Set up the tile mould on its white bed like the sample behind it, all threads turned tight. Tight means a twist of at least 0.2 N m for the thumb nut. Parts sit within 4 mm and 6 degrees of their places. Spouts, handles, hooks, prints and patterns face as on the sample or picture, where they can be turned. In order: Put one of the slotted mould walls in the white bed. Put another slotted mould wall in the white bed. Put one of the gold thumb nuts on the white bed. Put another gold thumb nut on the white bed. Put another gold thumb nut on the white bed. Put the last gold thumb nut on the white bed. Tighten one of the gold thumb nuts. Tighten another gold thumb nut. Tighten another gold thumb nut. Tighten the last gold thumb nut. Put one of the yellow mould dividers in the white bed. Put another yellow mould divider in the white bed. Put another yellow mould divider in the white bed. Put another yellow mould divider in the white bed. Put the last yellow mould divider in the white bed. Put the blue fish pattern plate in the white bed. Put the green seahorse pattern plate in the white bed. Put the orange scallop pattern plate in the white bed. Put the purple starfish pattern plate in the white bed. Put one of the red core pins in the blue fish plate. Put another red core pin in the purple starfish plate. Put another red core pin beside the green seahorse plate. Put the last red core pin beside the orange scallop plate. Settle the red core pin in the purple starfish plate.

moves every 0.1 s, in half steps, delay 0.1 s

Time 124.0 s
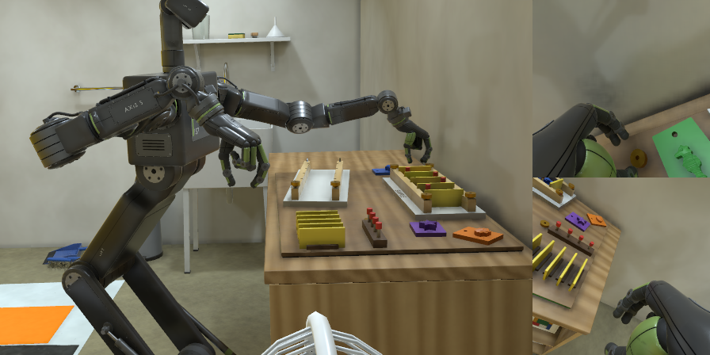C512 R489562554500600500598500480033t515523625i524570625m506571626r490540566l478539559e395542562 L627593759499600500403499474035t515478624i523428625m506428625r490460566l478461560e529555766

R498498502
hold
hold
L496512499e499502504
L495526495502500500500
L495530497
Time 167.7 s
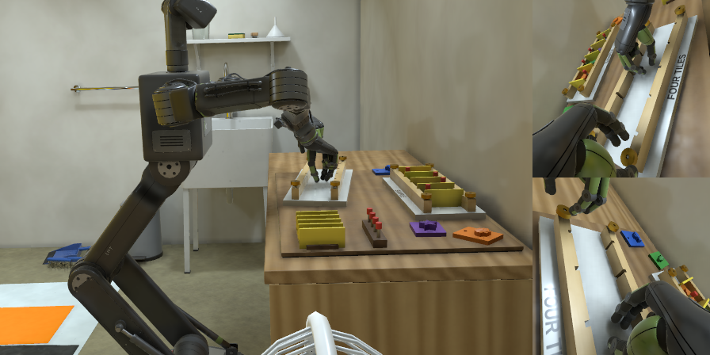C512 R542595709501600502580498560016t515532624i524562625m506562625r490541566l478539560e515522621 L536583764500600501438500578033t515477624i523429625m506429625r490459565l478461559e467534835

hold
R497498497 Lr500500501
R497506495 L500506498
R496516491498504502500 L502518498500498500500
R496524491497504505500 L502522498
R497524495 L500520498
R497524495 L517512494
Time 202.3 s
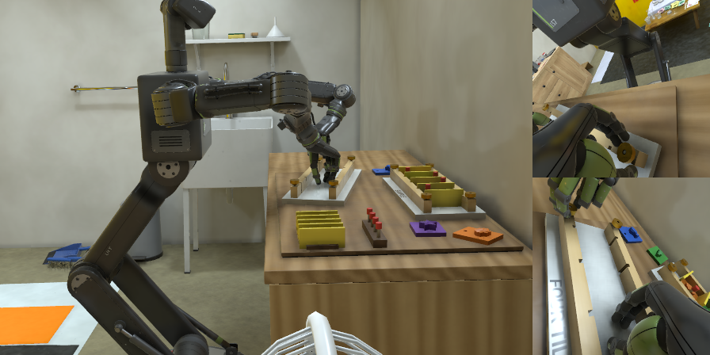C512 R544597710499600503583499555017t515531625i523563625m506562625r490541566l478539560e516524622 L546589767501600501581499558032t515477625i524430626m507430625r490460566l478461559e504533812

Rt501500500
Lt500489500i500506500m500511500
hold
Lt500495500i500506500m500506500
Lt500498499i500501500m500503499
Lt501485495i499507498m499508496r500500499l500500499
Rt500501500 Lt503472490i498513496m499514494r500500497l501500497
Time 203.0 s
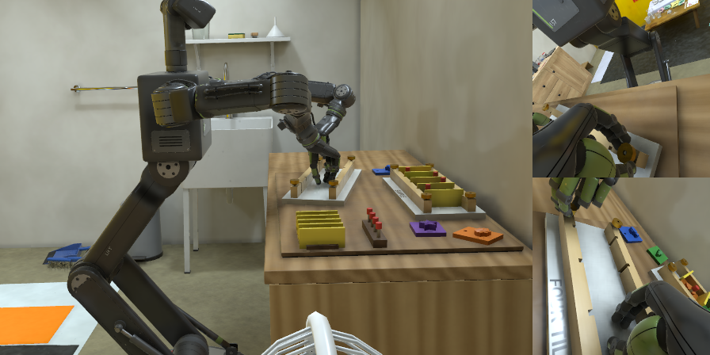C512 R544597710499600503583499555017t515531624i523563625m506562625r490541566l478539560e516524622 L546589767501600501582499558020t515471625i524435626m507437626r490460566l478461559e503533812

Lt504467486i498516494m499517492
Lt503471488i498514495m499515493r500500497
Lt503477492i498511496m499512495r500500497l501499498
Lt502478492l501500498
Lt503479493r500500497l500500498
L500498500500514500500i499510497m500511496r500500497l500500498
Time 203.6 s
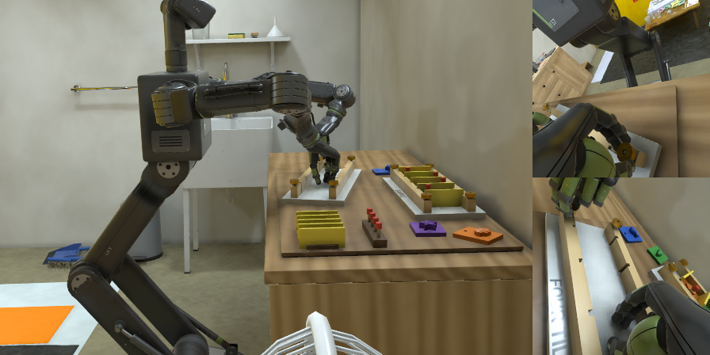C512 R544597710499600503583499555017t515531624i523563625m506562625r490541566l478539560e516524622 L546589767501600501582499558018t515469624i524436625m506438626r490460561l479460555e503533812

L500498500500538500500t503480493l500500498
L500498500500554502500t502480493r500499497l500499498
L500498500502558502500t500478492i498511497m500511495l500499498e524494470
L498498500502558500500t499475491i498512496m500512494e520480471
L498498502500560500500t497473489i497514495m500513494r500499499l500499499e518466471
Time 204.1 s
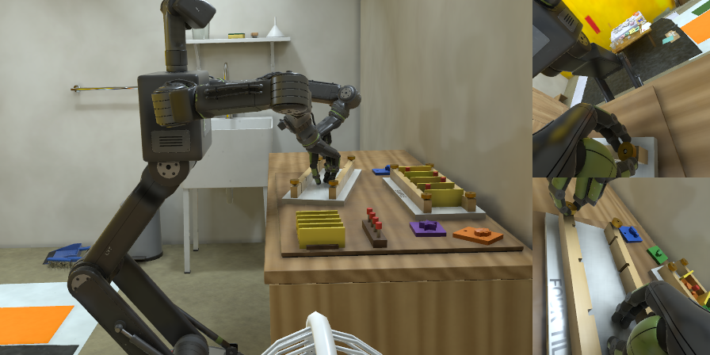C512 R544597710499600503583499555016t516531624i523563625m506562625r490541566l478539560e516524622 L546589766501600500599499516016t521468624i524435625m506439625r490459557l479459552e509531805

L499498504500560500500t494473489i497515495e518466471
L497498505502560500500t491473489m500511495r499499499e513472477
L499498506502546500500t489474489m500509495r499499499
L499498506500524500500
Rt499501501 L500498502500508500500t487474489i499514495m501511495r500498499
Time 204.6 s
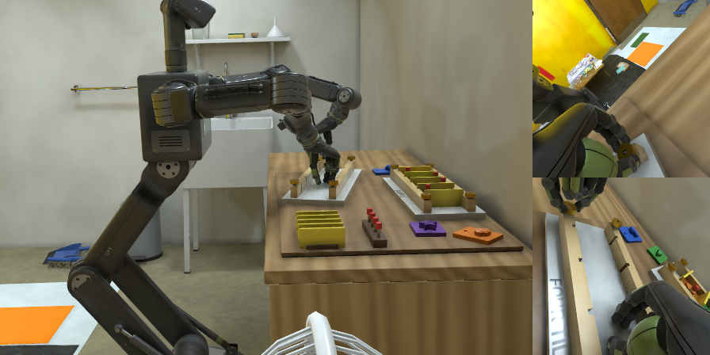C512 R543597710499600503583499555016t515531624i523563625m506562625r490541566l478539560e516524622 L546589767501600500597500474015t524468624i522436625m505440625r490458556l478459551e512526800

hold
Lt486474489
Lt485475489i499513496
hold
Li499511496m500511495
Lt486476490i499511497
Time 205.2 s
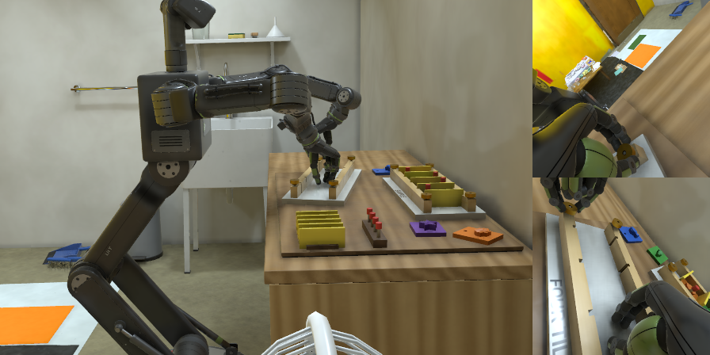C512 R543597710499600503583499555016t515531625i523563625m506562625r490541566l478539560e516524623 L546589767500600501596500474016t522468624i523437625m506438625r490457556l478459551e512526800

L502500498
Li499509497
hold
Rt501501499 Lt487477491i499507498
hold
L501498496t495484494i499505498m500510496
Lt496494498i499502499m500504499
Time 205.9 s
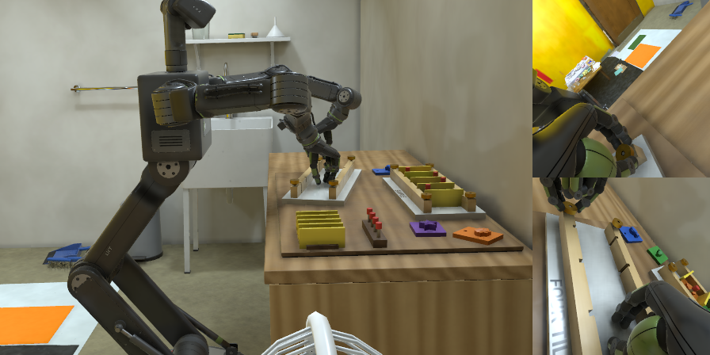C512 R543597710499600503583499555017t515531624i523563625m506562625r490541566l478539560e516524623 L546589767500600501596500474015t520468624i525439625m506436626r490457556l478459551e512526800

Lt500501500i500499500m500499500
Lt499504500i500497500m500497500
Lt499505500i500496500m500495500
Rt501502501 Lt495508500i499493500m500494499r500502504l500501502
Lt495506500i499493500l500502505
Lt495503500i499496500m500499499r500502507l500501504
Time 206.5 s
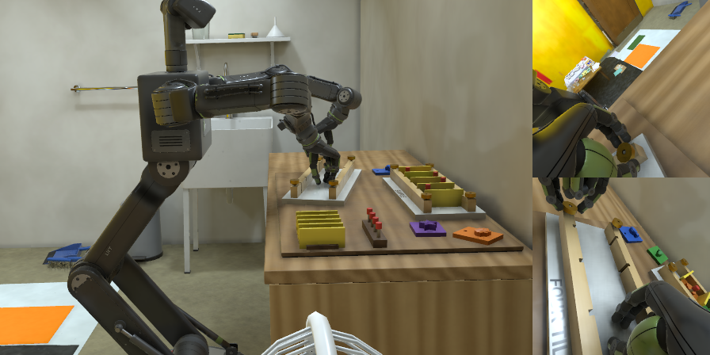C512 R544597710499600503583499555017t515531624i523563625m506562625r490541566l478539560e516524622 L546589767500600501596500473026t520473624i525433625m506431626r490457556l478459551e512526799

Li499500500r500500504
Lm500501500r500500502l501500502
Lr500500502
Ll500500502
Lr500500502l500500502
Lr500500502
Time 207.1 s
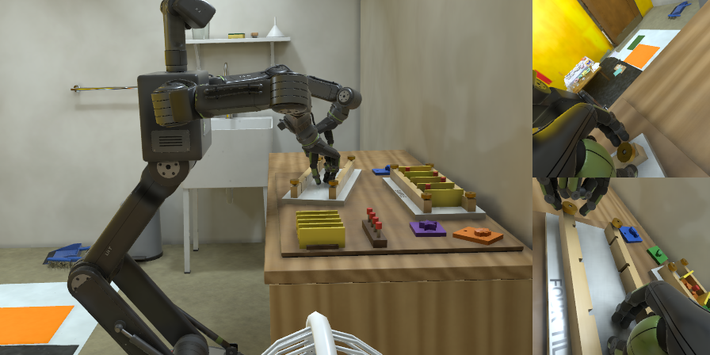C512 R543597710499600503583499555016t515531624i523563625m506562625r490541566l478539560e516524622 L546589767500600501596500473031t516476624i523430625m506430625r490459564l478460557e512526799

hold
L500500502l500500501
Lr500501501
hold
Ll501501501
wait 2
L500484500500498500500t499501500i500499500m500499500e496482501
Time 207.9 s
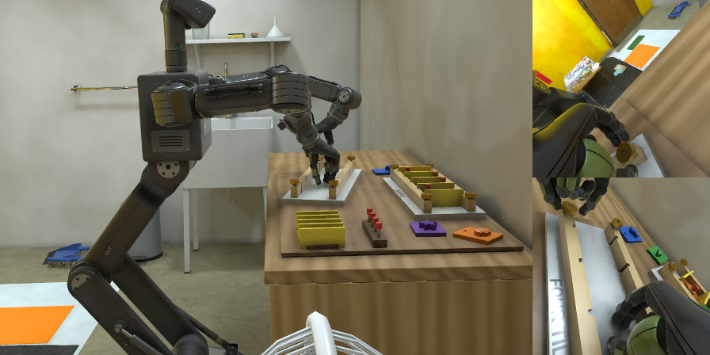C512 R543597710499600503583499555016t515531624i523563625m506562625r490541566l478539560e516524622 L546589767500600501596500473031t516476624i523430625m506430625r490460566l479461560e512526800

L500472500500492500500e498472498
L502474500500480500500e496478501
Rt500501500 L504482499500468500500e498490502
L508488498500462500500
L510492498498462500500
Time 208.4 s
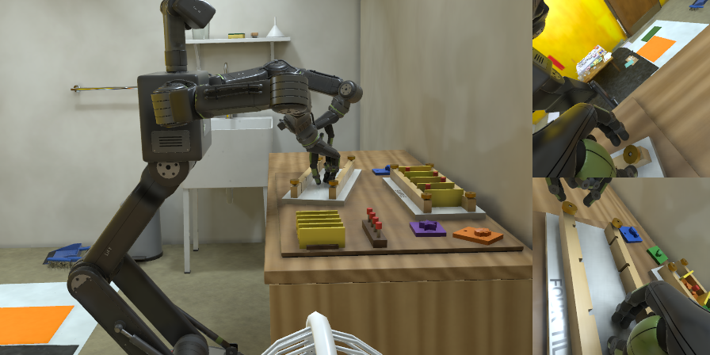C512 R543597710499600503583499555016t515531624i523563625m506562625r490541566l478539560e516524622 L547583767501600501600499494033t515477624i523429625m506429625r490460566l479461560e511521800

L510494498498462500500
L510494498500462500500
L510494498500462500500
L511496495500462500500e495500507
L509496496500464500500e495496507
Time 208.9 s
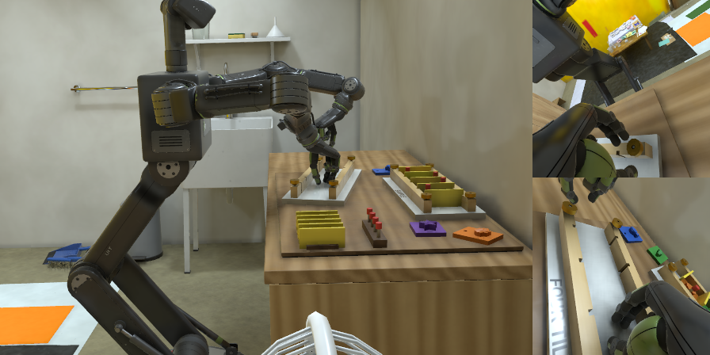C512 R543597710499600503583499555016t515531624i523563625m506562625r490541566l478539560e516524622 L550582766500600501595499530033t515477624i523429625m506429625r490460566l479461560e510523802

L510496498500462500500e492498512
L510496498500462500500
Rt500501501 L512498497500464500500
L509498496500464500500
L509498496500462500500
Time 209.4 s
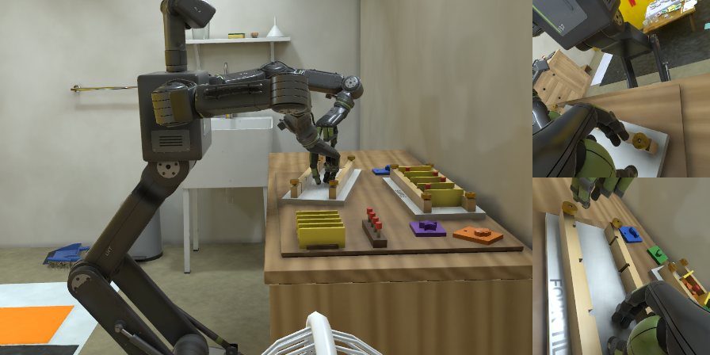C512 R543597710499600503583499555016t515531624i523563625m506562625r490541566l478539560e516524622 L552582766500600501581499558033t515477624i523429625m506429625r490460566l479461560e508523805

L510498498498462500500
L510498498498462498500
Rt500501500 L509500496500462498500
L509498496500462500500
L509498496500464500500
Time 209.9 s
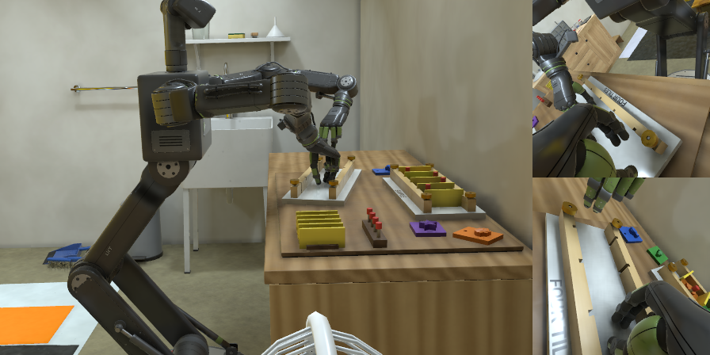C512 R544597710499600503583499555016t515531625i523563625m506562625r490541566l478539560e516524622 L555582765500600501555499583033t515477624i523429625m506429625r490460566l479461560e504524810

L510498498500464500500
L510500498500462500500
L510500498500462500500e480492519
L510498498500462500500
Rt501501499 L509498496500462500500
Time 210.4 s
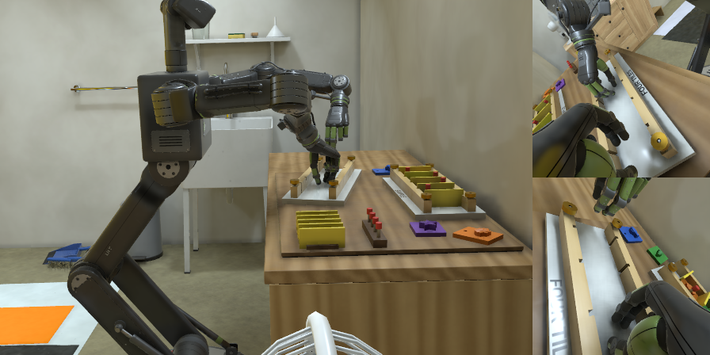C512 R543597710499600503583499555016t515531625i523563625m506562625r490541566l478539560e516524622 L557582764500600501522499597033t515477624i523429625m506429625r490460566l479461560e499523815

L509500496500464500500
L509498496500464498500
L509498496500462498500
L509500496500462500500e479490515
Rt501502501 L508500498500462500500e482488512
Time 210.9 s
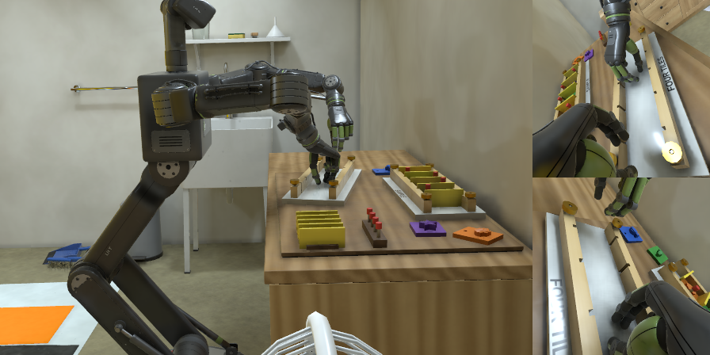C512 R544597710499600503583499555017t515531624i523563625m506562625r490541566l478539560e516525622 L560582763500600501483499599033t515477624i523429625m506429625r490460566l479461560e493522821

L509498496500462500500e484486510
L509500496500462500500e484488510
L509500496500464500500e487486507
L510498498500464500500e489484505
L512498497500462500500e490480502
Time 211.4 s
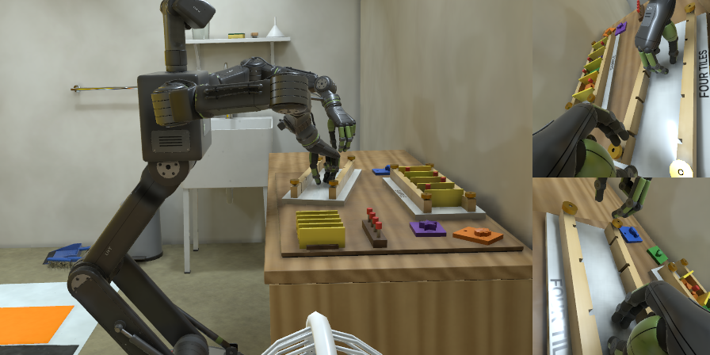C512 R543597710499600503583499555016t515531624i523563625m506562625r490541566l478539560e516524622 L562581763500600501453499588033t515477624i523429625m506429625r490460566l479461560e490519822

L511500495500462500500e492484502
L509500496500462500500e494488501
L509500496500462500500e496494501
L512500497500462500500e498496500
L512500497500462500500e503498497
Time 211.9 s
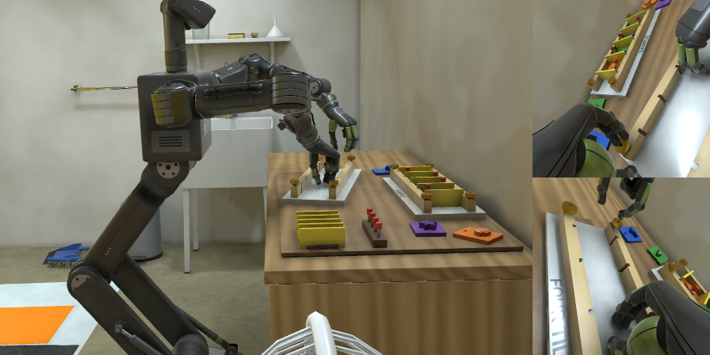C512 R543597710499600503583499555016t515531624i523563625m506562625r490541566l478539560e516524622 L565582762500600501425499566033t515477624i523429625m506429625r490460566l479461560e489515823

L511500495500462500500e507498494
L511500495500462500500
L511500495500462500500
L511500495500462500500
L512500497500460500500
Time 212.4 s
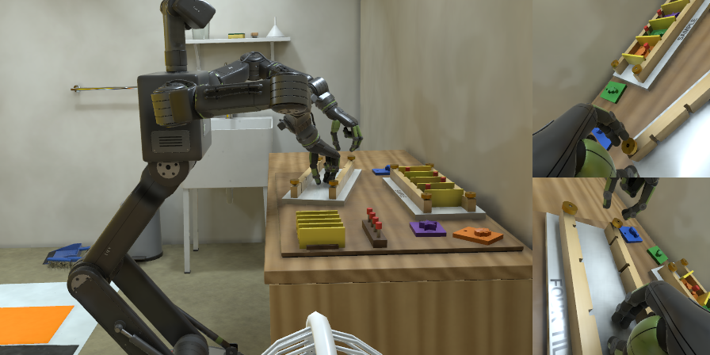C512 R543597710499600503583499555016t515531624i523563625m506562625r490541566l478539560e516524622 L568582762501600501407500536033t515477624i523429625m506429625r490460566l479461560e490514821

L513502495500460500500
L513502495500462500500
Rt501501501 L511502495500462500500
L511504495500462500500e523488474
L509506496500468500500
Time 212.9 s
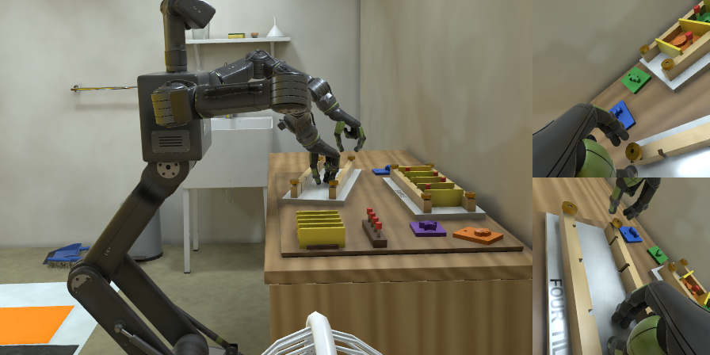C512 R543597710499600503583499555016t515531625i523563625m506562625r490541566l478539560e516524622 L571582761501600501400501500033t515477624i523429625m506429625r490460566l479461560e496512816

L508504498500476500500
Rt501501500 L504504499500486500500
hold
hold
hold
Rt501501500 L502510498500500502500
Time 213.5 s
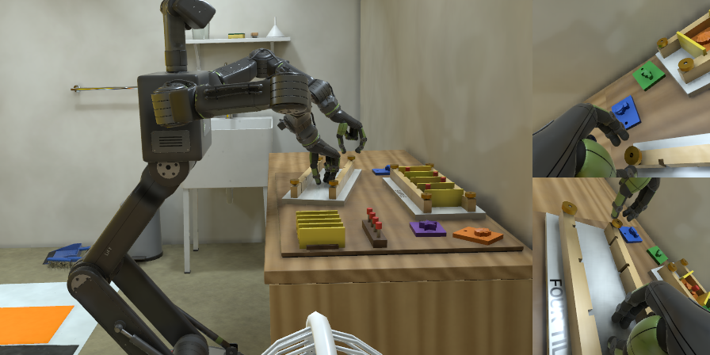C512 R544597710499600503583499555016t515531625i523563625m506562625r490541566l478539560e516524622 L572583760501600501401501485033t515477624i523429625m506429625r490460566l479461560e499511812

L502520498
L500524500498500502500
L503520503
L519510520
L538502534
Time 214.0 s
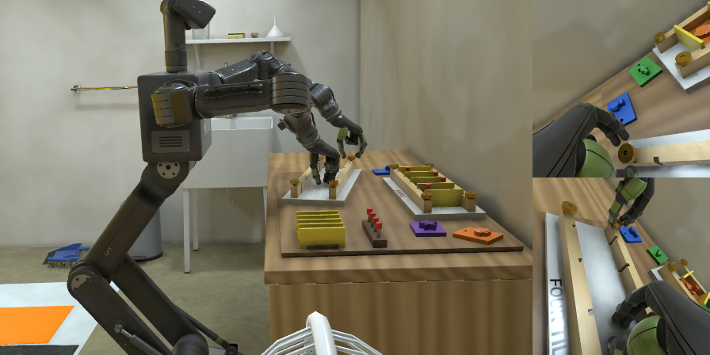C512 R544597710499600503583499555016t515531625i523563625m506562625r490541566l478539560e516524622 L572587760500600501401500485033t515477624i523429625m506429625r490460566l479461560e500513812

L553500525e515502484
L560498503
Rt501500500 L545498473t503495499
L517500457t502497500
L481498459t501499500
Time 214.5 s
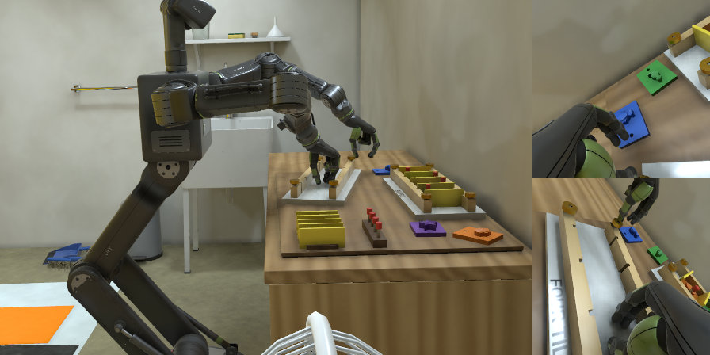C512 R544597710499600503583499555017t515531624i523563625m506562625r490541566l478539560e516524622 L584588763499600500401499485034t514478624i523429625m506429625r490460566l479461560e505514807

L451498472
Rt500501500 L445498500t500501500e477490526
L454500525t498505501
L485502542t496506501
L519502549t494504500e485520524
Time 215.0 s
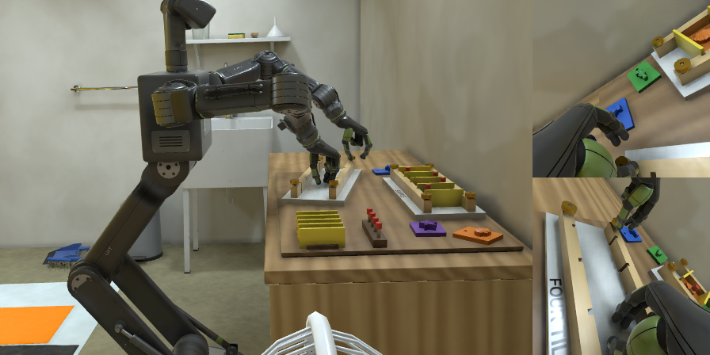C512 R544597710499600503583499555016t516531624i523563625m506562625r490541566l478539560e516525622 L574588759500600500401500485034t519478625i523429625m506429625r490460566l479461560e501513811

L546502533e506524501
Rt500500501 L561500509t495493499
L548498477t500490499
L519498457t503492500
L481500459t503497500
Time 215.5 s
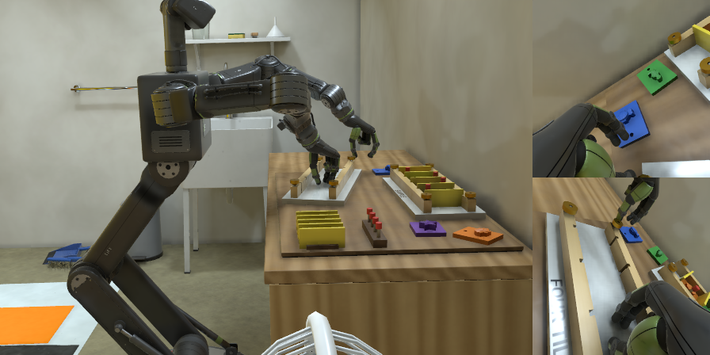C512 R544597710499600503583499555017t514531624i523563625m506562625r490541566l478539560e516525622 L584588763499600500401499485035t512479624i523429625m506429625r490460566l479461560e504517808

L453500474t503500500
L447498502
Rt499501501 L454500525t499507501e471492533
L485502542t496508501
L519500549t494505501
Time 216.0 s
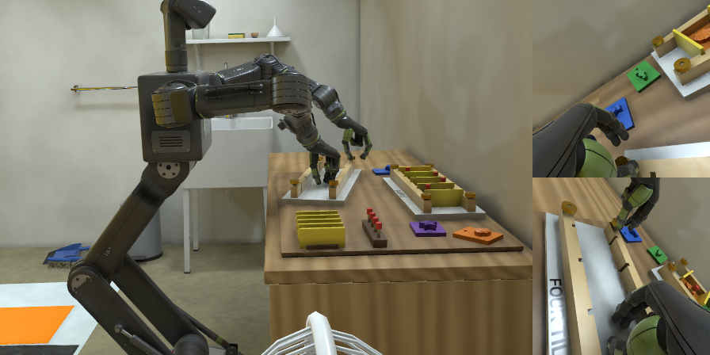C512 R544597710499600503583499555016t516532624i523563625m506562625r490541566l478539560e516524622 L575588758500600500401500485031t520475624i523429625m506429625r490460566l479461560e502516811

L546502533t494500500
L561500509t495494499
L548500477t499491499
Rt502500500 L521500456t503493499
L483500459t503497500e507488486
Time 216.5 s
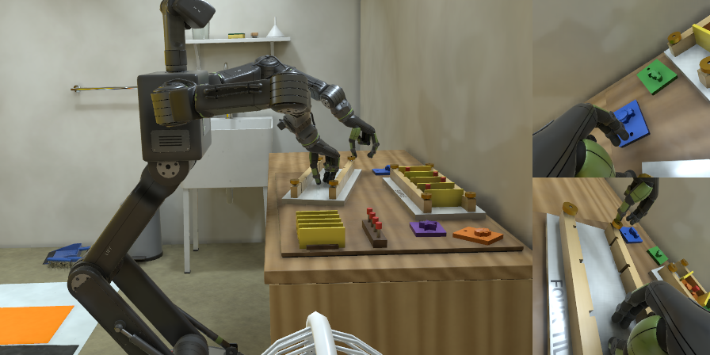C512 R543597710499600503583499555017t514531625i523563625m506562625r490541566l478539560e516524623 L584588763499600500401499485036t511480624i523429625m506429625r490460566l479461560e504517808

L453498474t503499500
L445498502
L453500527t500507501
L485502544t496507501
L519502549t495505501
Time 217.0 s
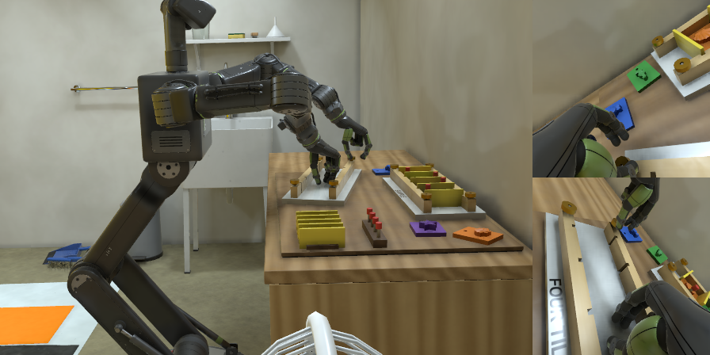C512 R544597710499600503583499555016t516532624i523563625m506562625r490541566l478539560e516524622 L575588758500600500401500485031t519475624i523429625m506429625r490460566l479461560e502515811

L548500530t496500500
L561500507t497495500e524500472
L548500477t500491499
L521498456t503492499
L483498459t503496499
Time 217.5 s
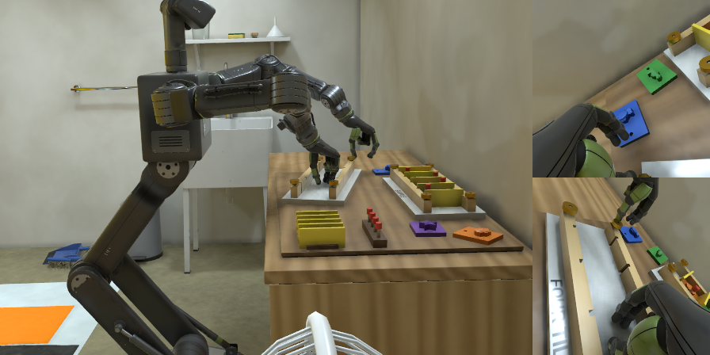C512 R544597710499600503583499555017t514531624i523563625m506562625r490541566l478539560e516524622 L584588763499600501401499485036t511480625i523429625m506429625r490460566l479461560e504516808

L454498476t502499500
L445498502
L452500525t499507501
L485502542t496508501e477498526
L519502549t494506501
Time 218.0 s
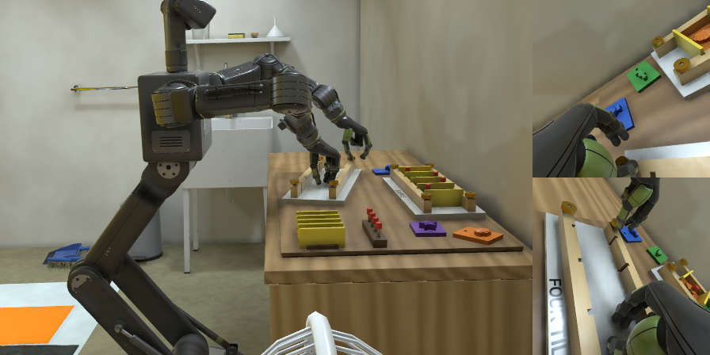C512 R544597710499600503583499555016t516531624i523563625m506562625r490541566l478539560e516524622 L575588758500600500401500485031t520475624i523429625m506429625r490460566l479461560e502516811

L548502532
L561502509t496495500
Rt501499500 L548500477t500491499
L521498456t503491499
L483498459t504495499e509490486
